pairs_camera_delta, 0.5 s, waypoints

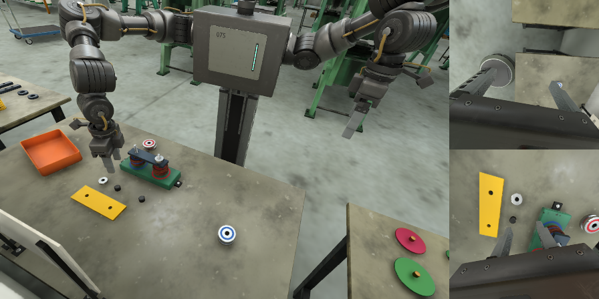R -358 44 698, -10 76 65, -6 -65 75, 49. L 325 -69 551, -10 75 65, -54 51 -67, 110. Base. Camera 612, 10 -75 -65

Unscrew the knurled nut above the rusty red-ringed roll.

R: position x=+113 y=-42 z=-7 rotation rx=-4.5 ry=+37.0 rz=+31.6 | L: position x=+0 y=+0 z=+0 | base forward=+0 left=+0 turn_left=+0.0
